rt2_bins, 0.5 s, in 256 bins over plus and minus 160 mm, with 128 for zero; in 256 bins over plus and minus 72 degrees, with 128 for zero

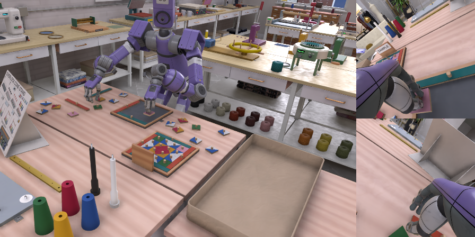R 608 -157 70, 3 1 -100, 99 -16 3, 24, tips 15 27 125, 24 66 126, 6 66 125, -10 41 65. L 542 172 70, 0 0 -100, -98 -22 0, 4, tips 15 -36 125, 24 -54 126, 6 -56 125, -10 -40 64. Base. Camera 1781 924 777, -81 -37 -46, -45 89 7

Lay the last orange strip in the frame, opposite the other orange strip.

0 132 54 129 128 130 100 191 128 128 128 128 128 128 128 128 128 128 128 128 131 35 128 128 128 125 255 128 128 128 128 128 128 128 128 128 128 128 128 128 128 128
